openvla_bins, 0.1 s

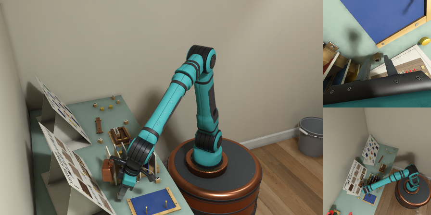R -162 340 1260, -37 81 46, 1 50 -87, 38. Camera 960, -1 -86 -50

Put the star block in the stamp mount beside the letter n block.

128 128 128 128 128 128 88
